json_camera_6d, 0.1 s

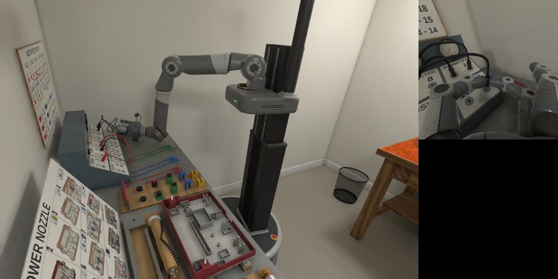R -564 -74 1314, -98 -14 12, 14 -13 98, 4, tips 0 -16 159, 30 95 176, 0 11 161, -30 95 176. Base. Camera 609, 6 -90 -43
{"arm": {"position": [-0.564, -0.074, 1.314], "rotation": [0.122, -0.981, -0.149, 0.138, -0.132, 0.982], "gripper": 0.004, "thumb": [0.000, -0.016, 0.159], "index": [0.030, 0.095, 0.176], "middle": [0.000, 0.011, 0.161], "ring": [-0.030, 0.095, 0.176]}, "base": [0.000, 0.000, 0.000]}

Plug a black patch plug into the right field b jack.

{"arm": {"position": [-0.566, -0.071, 1.315], "rotation": [0.120, -0.982, -0.148, 0.139, -0.131, 0.981], "gripper": 0.000, "thumb": [0.000, -0.001, 0.148], "index": [0.030, 0.096, 0.176], "middle": [0.000, -0.011, 0.147], "ring": [-0.030, 0.095, 0.176]}, "base": [0.000, 0.000, 0.000]}
